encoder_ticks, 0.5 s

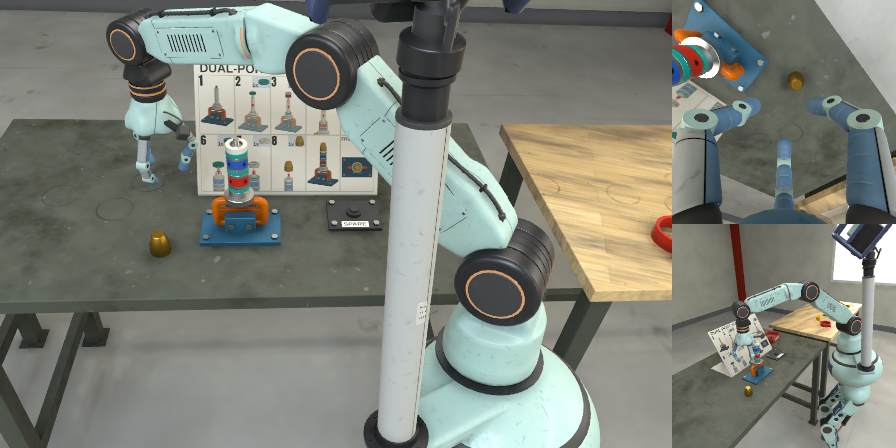R joints -33 41 57 -4 77 -44, 522 340 204, 0 -1 -100, 21 98 -1, 58, tips 0 -37 147, 32 18 146, -32 19 146. Torso joints 287. Base. Camera -403 528 849, 65 -40 -65, -49 -87 6
1668,2514,2697,1999,2920,1552,58,0,-37,147,32,18,146,-32,19,146,287,0,0,2048

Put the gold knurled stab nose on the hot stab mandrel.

1652,2610,2724,1996,2794,1578,57,0,-37,147,32,18,146,-32,19,146,287,0,0,2048
